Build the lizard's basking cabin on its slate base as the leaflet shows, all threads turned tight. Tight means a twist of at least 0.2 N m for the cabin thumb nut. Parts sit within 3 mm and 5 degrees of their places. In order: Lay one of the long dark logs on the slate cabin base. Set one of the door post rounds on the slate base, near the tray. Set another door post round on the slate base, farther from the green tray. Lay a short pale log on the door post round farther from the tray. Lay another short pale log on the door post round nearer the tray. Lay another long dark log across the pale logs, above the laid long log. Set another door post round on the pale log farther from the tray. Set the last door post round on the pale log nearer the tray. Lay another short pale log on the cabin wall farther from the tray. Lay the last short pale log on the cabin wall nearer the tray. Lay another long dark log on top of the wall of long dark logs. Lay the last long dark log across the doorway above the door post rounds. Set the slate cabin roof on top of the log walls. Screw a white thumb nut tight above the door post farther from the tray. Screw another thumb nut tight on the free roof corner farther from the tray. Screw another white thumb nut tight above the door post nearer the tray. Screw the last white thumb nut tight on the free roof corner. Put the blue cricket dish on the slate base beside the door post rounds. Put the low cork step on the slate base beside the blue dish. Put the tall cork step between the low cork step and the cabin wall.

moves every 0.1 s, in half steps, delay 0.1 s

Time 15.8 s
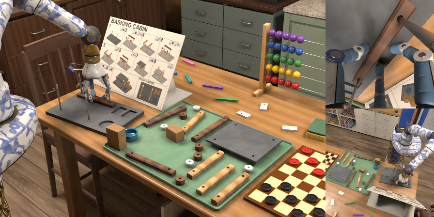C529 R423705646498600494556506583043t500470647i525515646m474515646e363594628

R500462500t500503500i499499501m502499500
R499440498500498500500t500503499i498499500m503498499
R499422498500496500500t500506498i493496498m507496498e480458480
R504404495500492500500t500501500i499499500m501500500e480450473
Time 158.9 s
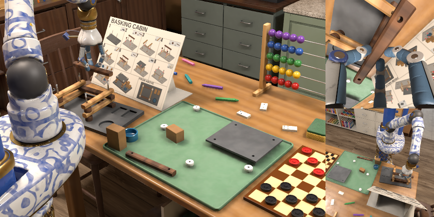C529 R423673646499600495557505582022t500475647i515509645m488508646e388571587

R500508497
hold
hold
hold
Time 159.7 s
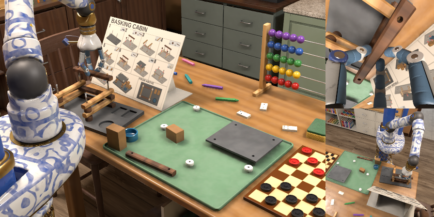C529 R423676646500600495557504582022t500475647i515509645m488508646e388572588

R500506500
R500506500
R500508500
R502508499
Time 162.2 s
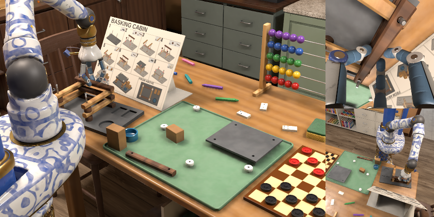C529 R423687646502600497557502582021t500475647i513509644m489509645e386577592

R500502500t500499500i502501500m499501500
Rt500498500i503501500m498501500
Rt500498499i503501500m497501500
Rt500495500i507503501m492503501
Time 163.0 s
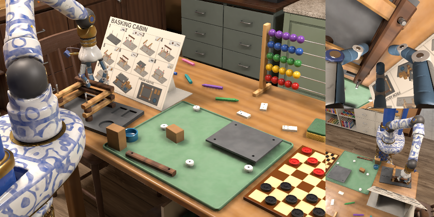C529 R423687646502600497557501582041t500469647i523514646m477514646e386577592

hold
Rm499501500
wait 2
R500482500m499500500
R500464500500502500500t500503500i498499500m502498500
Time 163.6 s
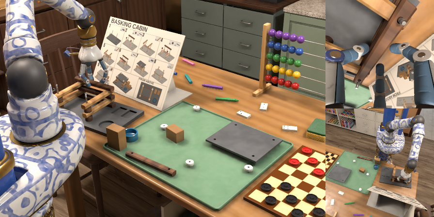C529 R423687646502600497557502582044t500470647i526515647m475515647e386577592

R504442495500510500500t500504499i496498499m504497499
R508428484500522500500t500502500i498499500m502499500
R520428460500540500500t500503499i497498499m503498499
R532440436500554500500t500500501i500500501m500500501
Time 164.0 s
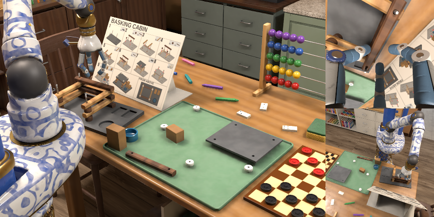C529 R424674644501600497566501575038t500473646i523513646m477513646e386571587

R542466419500564500500e496464461
R545492412500566500500t500499500i501501500
R544510415498566501500
R544516418497566500500
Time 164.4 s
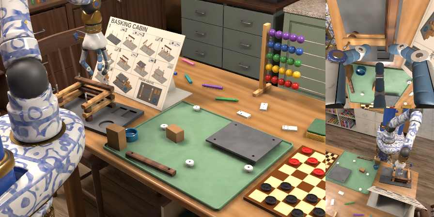C529 R433669627500600498592501538038t500473647i523513647m477513647e386563578

R542518422499566498500
R537518423499566498500
R537518425499564498500e504500499
R538518427500566500500e506504505
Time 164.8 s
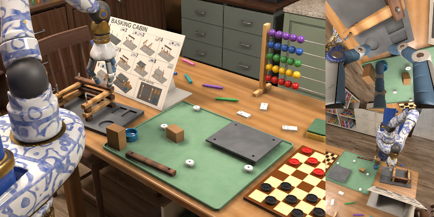C529 R441672611499600498600501491038t500473646i523514646m477513647e388560576

R536518428500566500500
R536516428499564498500
R536516428499564498500
R536516431499564498500
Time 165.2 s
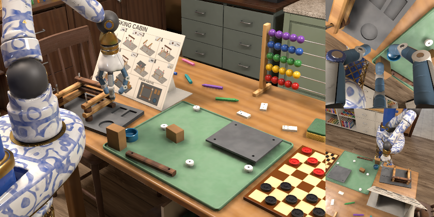C529 R449676595499600499584501446038t500473646i523514646m477513647e390561577

R535516429499566498500
R536516428499566498500
R536516428499564498500e532516523
R538518427499564498500e538520524
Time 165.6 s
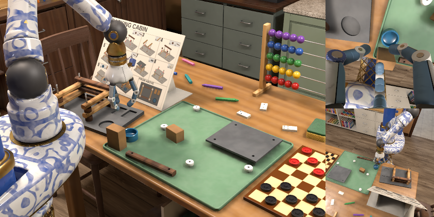C529 R457680580499600500550500413038t500473646i523514646m477513647e396562579

R538518427499564498500e545520521
R538518424499564498500e554522520
R539518421499566498500e561524519
R542518419499566498500e571526515
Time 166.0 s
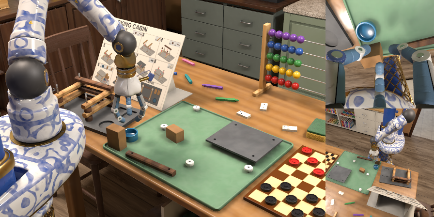C529 R465683565499600500504500400038t500473646i523514646m477513647e406566584

R543518416499564498500e579530509
R543520413499562498500e585532504
R543520416499556498500e585532497
R540518426499548498500e578530492
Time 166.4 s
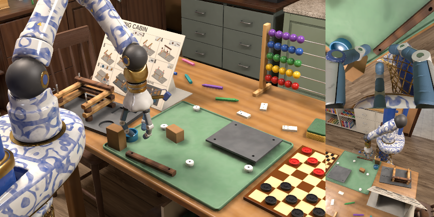C529 R474688547500600500459500409038t500473646i523514646m477513647e423572586

R530512443499534498500e559524489
R519508459499522498500
R511504477499512498500
hold
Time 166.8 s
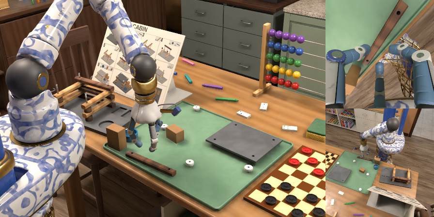C529 R480690536500600500439500421038t500473646i523514646m477513647e436577584

hold
hold
hold
R500522500
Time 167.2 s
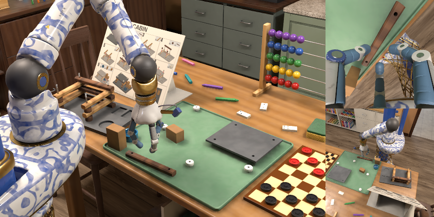C529 R480690535500600500438500421038t500473646i523514646m477513647e437578583

R500544500
R501552502
R498550501
R500540500
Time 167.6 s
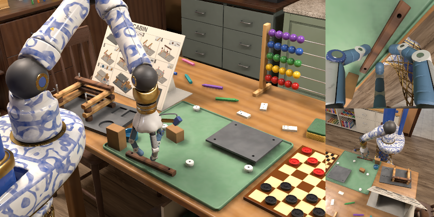C529 R480699536500600499438500421038t500473646i523514646m477513647e442582584

R500528500500500500500
R504512505
R507504510
R512500513
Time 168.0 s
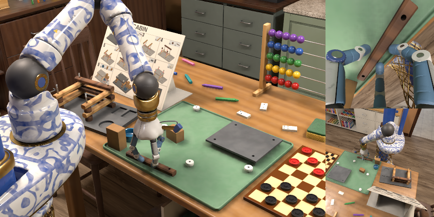C529 R480704536500600499438499421038t500473646i523514646m477514647e445586584

R510500513e494508509
R506498508
hold
R498500497
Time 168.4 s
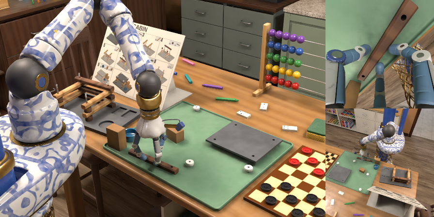C529 R482704538500600499438499421038t500473646i523514646m477513647e444587586

R496500495
R496500495
hold
hold
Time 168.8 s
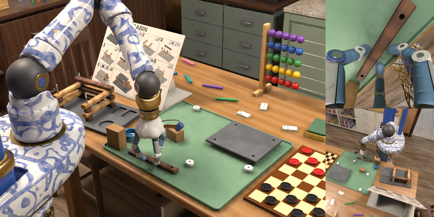C529 R481704537500600499438500421038t500473646i523514646m477513647e445587585

hold
Rt500496500i503502500m496502499
hold
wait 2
R502502499i501500500
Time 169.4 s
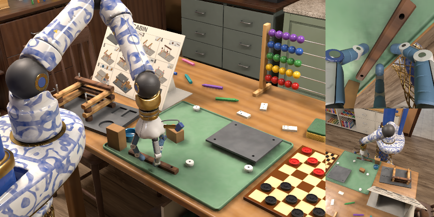C529 R481704537500600499438500421045t500469646i526515646m473515646e445587585

R504506495
R504510495
R502514496
R502510499
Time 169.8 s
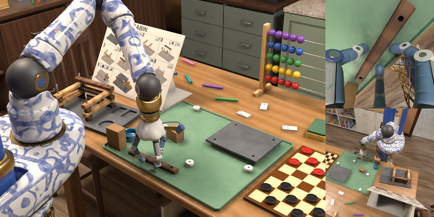C529 R482706537500600499438499421046t500469646i527515646m473515646e447588585

hold
R500500500
Rt500502500i498499500m502499500
Rt500504500i496498500m504498500
Rt500504500
Rt500504500i496498500m504498500
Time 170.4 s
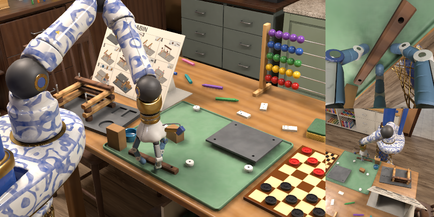C529 R482707537500600499438500421041t500472646i524514646m475514646e447589585

Rt500504500i496498500m504498500
Rt500504500i496498500
Rt500504500i496498500m503498500
Rt500499500i496497500m503498500
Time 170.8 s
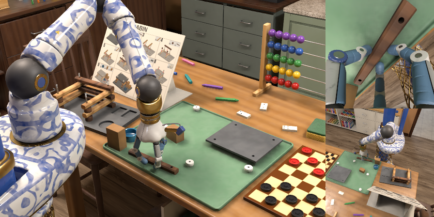C529 R482707537500600499438500421033t500476646i521512646m479512646e447589585

Ri496497500m504498500
Ri496497500m499500500
Ri495497500
Rt500502499i498498499m502498499
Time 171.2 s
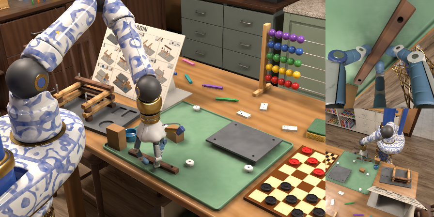C529 R482707536500600499438500421029t500474647i517510647m482511646e447589585

Rt500506498i495496497m507496498
Rt500507498i494495496m509495497
Rt500507498
Rt500507498m503496499
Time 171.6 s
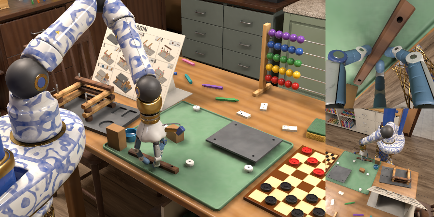C529 R482707537500600499438500421024t500475646i514509646m485510645e447589585

Ri498495499m500496500
Ri499495499
hold
R500498500t500506498i499494498m500495499
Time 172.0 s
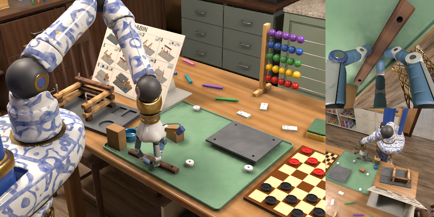C529 R482707537500600499438500421022t500475646i513509646m486510646e447589585

R500486500
R500468500
R497446502
R493430508i496497498m504497498
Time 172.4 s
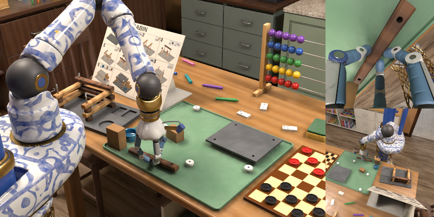C529 R482704537500600500438500421022t500475647i512508645m486509645e445586585

R479420523e429448505
R463418540e404448511
R444430559e384452511
R434448569500498500500i498495498m502497498e376462507
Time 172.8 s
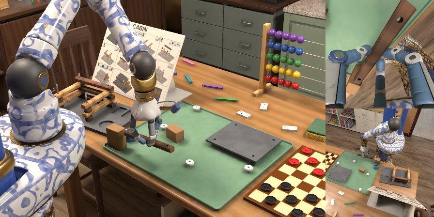C529 R478688541501600500438500421021t500475647i511509645m487509645e430575585

R427464576e372474508
R422474580501498502500e372486505
R421480581
R424482582
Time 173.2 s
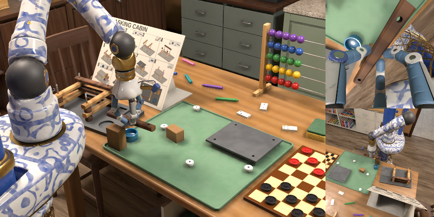C529 R463679556501600500439501421020t500475647i511509645m488509645e404569586

R422482583501498502500
R422482580
R422480580502498499500
R424480582
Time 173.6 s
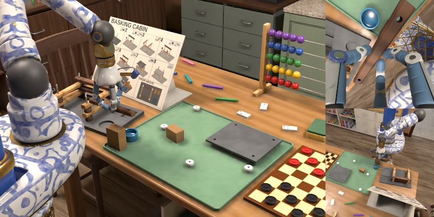C529 R447675573501600500440501420020t500475647i511509645m488509644e378570582

R424480582503498500500e409524465
R424480582
R424482582
R424482582501498502500
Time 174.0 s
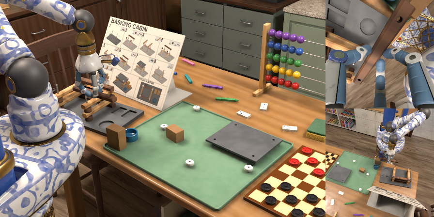C529 R431671590503600501441502419020t500475647i511509645m488509644e356574574

R423484584
R424490582
R432504573503498500500
R445518560
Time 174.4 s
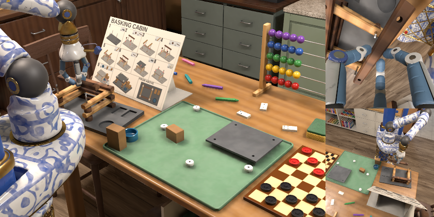C529 R414668607503600501442502419020t500475647i511509645m488509644e346579568

R466530538e487528510
R488534517
R500524503
Ri498497498
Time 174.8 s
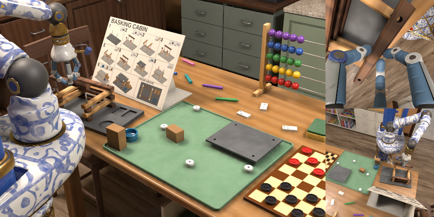C529 R406673616503600501442503418020t500475647i511509645m488509644e342585569

hold
hold
hold
R500504500503500500500
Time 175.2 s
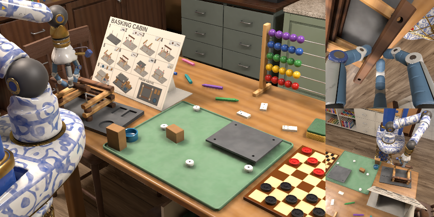C529 R406674615503600502442503418021t500475647i511509644m488509644e342585569

R500510500506498501500
R500512500
R500508500
R500508500
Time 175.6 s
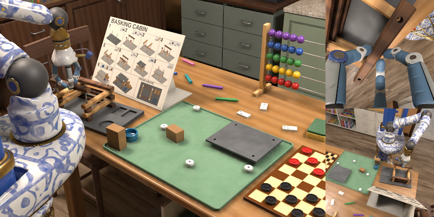C529 R406676616502600504443505418021t500475647i511509644m488509644e342585570

R500508500
R502508499
R502508499
hold
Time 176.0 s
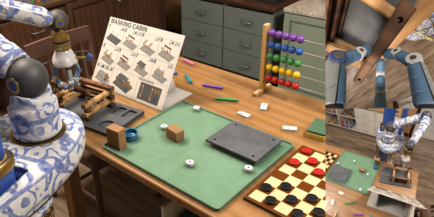C529 R406678616502600504443505418021t500475647i511509644m488509644e343586570

R500502500
hold
hold
R500504500503500500500
R500510500506500501500
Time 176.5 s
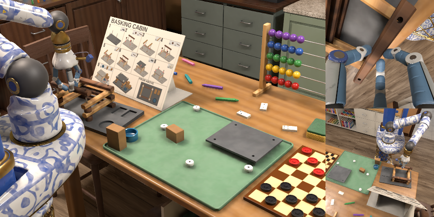C529 R406679616502600504443505418021t500475647i511509644m488509644e343586570

R500512500
R502510499
R502508499
R499508498
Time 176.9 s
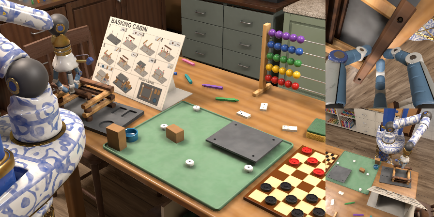C529 R406681616502600507443507418021t500475647i511509644m488509644e343586571

hold
R500502500
hold
hold
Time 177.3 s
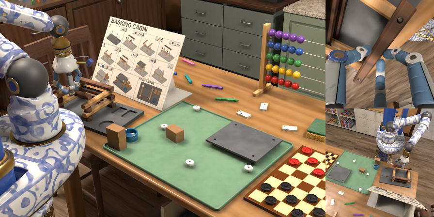C529 R406682615502600507443507418020t500475647i511509644m488509644e343586571

R500510500
R500522500
R500522500
R500516500t500505498i499497499m501498499
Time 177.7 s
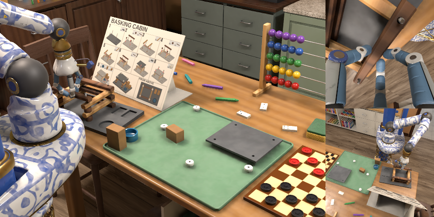C529 R406685615502600507443506418020t500475647i511509644m488509644e343588573

R500508500t500502500i500499500m500499500
Rt500499500i501500500m499500500
Rt500499500i501501500m499500500
Rt500498500i502501500m498501500
Rt500498500i503501500m497501500
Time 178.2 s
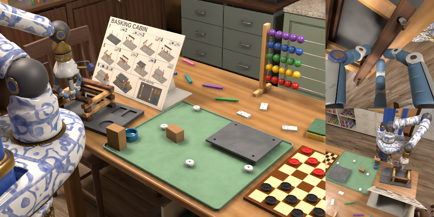C529 R406687615502600507443507418023t500473647i512510644m487510644e343588573

Rt500495500i507503501m492504501
Ri510504501m490504501
Rt500499500i510504502m491504502
Rm494502501
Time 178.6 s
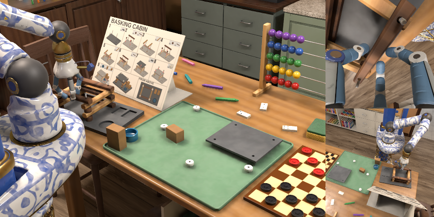C529 R406687616502600507443507418035t500469647i518512645m481513645e343588573

Ri504501501
hold
Ri502500500m499500500
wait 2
R502484499
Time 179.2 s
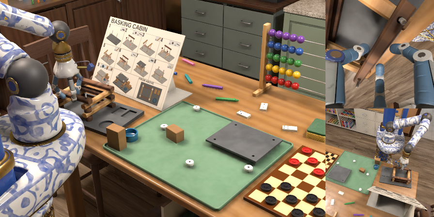C529 R406687616502600507443507418043t500470647i526515646m475515646e343588573

R502464499500498500500e499486486
R506440498500488500500e501474477
R515426494502476499500
R542428483503460498500
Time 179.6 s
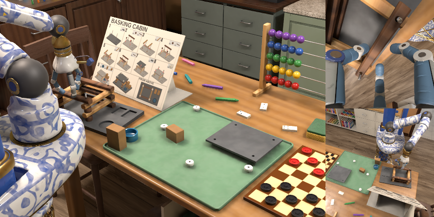C529 R407680615502600507446507416044t500470647i526515646m475515646e343585570

R569440472504444499500
R590464463506434498500
R597490460506430498500
R600506461506428498500e608452535
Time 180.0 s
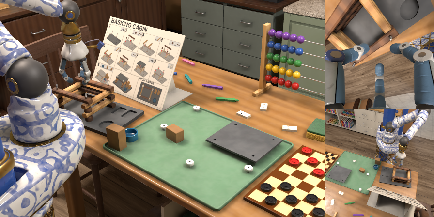C529 R419667610499599511480511403044t500470647i526515646m474515646e354572569

R597512463506426498500e615462534
R593514464507426500500e620470531
R588514465506428501500e617482528
R588514465507428502500e615496527
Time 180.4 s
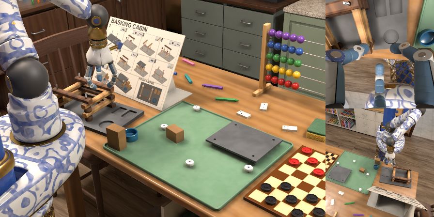C529 R439669603492599514532516407044t500470647i526515646m474515646e379563576

R587514466507426502500
R583514468507428502500
R583512468505426504500
R582514469504426505500
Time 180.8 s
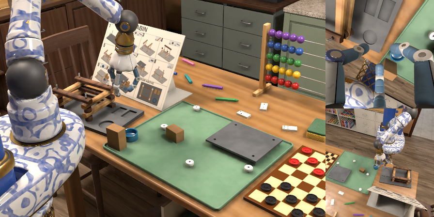C529 R457673596483598512574521436044t500470647i526515646m474515646e402564581

R581514468504426505500e589536519
R579514469502428506500
R579512472502428506500
R579514472502428506500
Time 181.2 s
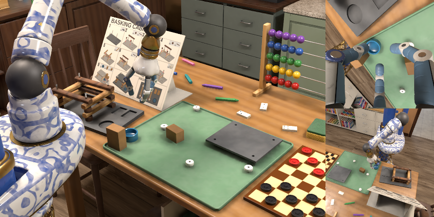C529 R474675589474597502595526483044t500470647i526515646m474515646e422571585

R577514470500428507500
R577514470499428506500e562546504
R576514471499428506500
R576514471496428505500
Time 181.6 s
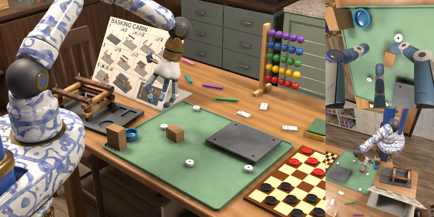C529 R491678582471595488589531534044t500470647i526515646m474515646e437580585

R579514472495428504500
R579514472495428504500
R577514470495428504500
R579514469494428502500
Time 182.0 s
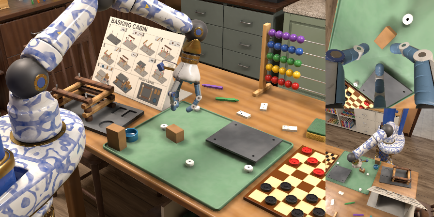C529 R507681576478593471558536573044t500470647i526515646m474515646e448588584

R582514469496426501500e525530497
R583514468494426499500e522526496
R585514467493428498500
R588516465493428498500
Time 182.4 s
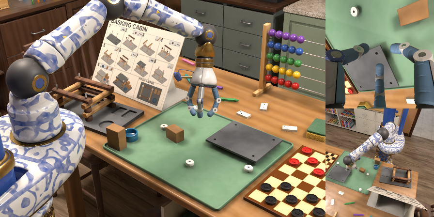C529 R527685568497591459507541591044t500470647i526515646m474515646e456596581

R591516462493428498500
R595516460494428495500
R596516461495430494500
R590514463495438494500
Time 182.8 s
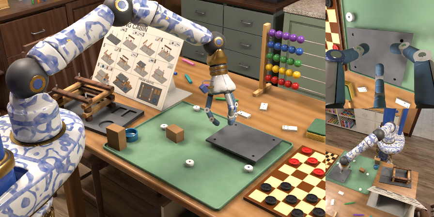C529 R545688561516590458467544583044t500470647i526515646m474515646e462598576

R578512467496448495500
R561510475498462494500
R544506482499474496500
R522502493500486497500
